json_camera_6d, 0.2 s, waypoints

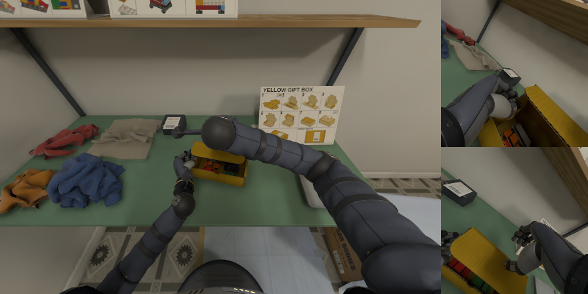R 5 -32 531, 10 46 88, 6 -89 46, 45, tips 15 17 124, 21 76 125, 4 77 125, -13 77 121, -27 79 109. L -109 28 615, 46 -47 75, 86 46 -24, 0, tips 19 -41 124, 21 -54 126, 3 -52 125, -12 -45 119, -27 -49 109. Base. Head 0 46. Camera 576, 0 -70 -72
{"right": {"position": [0.005, -0.032, 0.531], "rotation": [-0.993, -0.008, 0.115, 0.061, -0.886, 0.461], "gripper": 0.045, "thumb": [0.015, 0.017, 0.124], "index": [0.021, 0.076, 0.125], "middle": [0.004, 0.077, 0.125], "ring": [-0.013, 0.077, 0.121], "little": [-0.027, 0.079, 0.109]}, "left": {"position": [-0.109, 0.028, 0.615], "rotation": [0.231, -0.757, -0.611, 0.855, 0.458, -0.244], "gripper": 0.000, "thumb": [0.019, -0.041, 0.124], "index": [0.021, -0.054, 0.126], "middle": [0.003, -0.052, 0.125], "ring": [-0.012, -0.045, 0.119], "little": [-0.027, -0.049, 0.109]}, "base": [0.000, 0.000, 0.000], "head": [0.001, 0.799]}

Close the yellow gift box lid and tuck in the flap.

{"right": {"position": [-0.036, -0.022, 0.545], "rotation": [-0.994, 0.006, 0.107, 0.049, -0.863, 0.502], "gripper": 0.046, "thumb": [0.015, 0.017, 0.124], "index": [0.021, 0.077, 0.125], "middle": [0.004, 0.078, 0.125], "ring": [-0.012, 0.077, 0.121], "little": [-0.027, 0.079, 0.109]}, "left": {"position": [-0.109, 0.029, 0.616], "rotation": [0.230, -0.758, -0.610, 0.854, 0.458, -0.247], "gripper": 0.000, "thumb": [0.015, -0.072, 0.107], "index": [0.019, -0.036, 0.118], "middle": [0.005, -0.042, 0.120], "ring": [-0.012, -0.046, 0.119], "little": [-0.027, -0.048, 0.109]}, "base": [0.000, 0.000, 0.000], "head": [0.002, 0.799]}
